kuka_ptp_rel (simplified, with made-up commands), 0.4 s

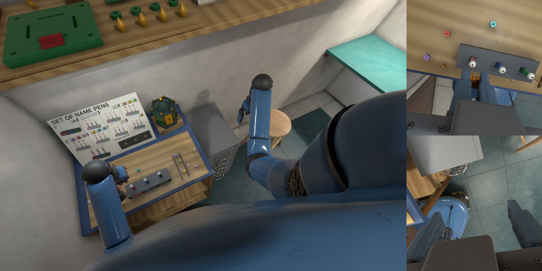R joints 26 18 97 0 -115 -26, 485 -415 225, 0 0 -100, 0 -100 0, 94. L joints 1 -9 123 -1 -104 6, 403 227 194, 17 2 -98, 13 -99 0, 14. Torso joints 768. Base. Camera 93 -24 927, 47 -18 -87, -35 -94 0

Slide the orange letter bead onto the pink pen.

L: PTP_REL {A1 0.19, A2 -0.52, A3 -2.00, A4 0.05, A5 2.52, A6 -0.13}
L: GRIP(9.7)
